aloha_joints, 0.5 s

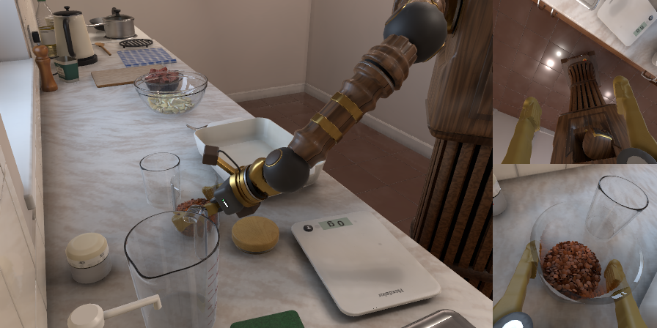R joints 94 -2 -39 63 -27 -38 -65, 529 -572 45, -7 -82 -57, -100 9 0, 89. L joints 156 -9 38 70 -9 -85 39, 430 -16 421, 0 1 -100, 0 -100 -1, 100. Torso joints 496. Camera 1068 -279 469, -82 -30 -48, -34 94 0
[2.724, -0.161, 0.667, 1.230, -0.151, -1.477, 0.685, 1.00, 1.648, -0.027, -0.677, 1.093, -0.467, -0.666, -1.141, 0.89, 0.496]

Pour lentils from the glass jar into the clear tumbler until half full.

[2.727, -0.159, 0.668, 1.235, -0.151, -1.475, 0.685, 1.00, 1.705, -0.037, -0.676, 1.138, -0.471, -0.670, -1.164, 0.79, 0.496]
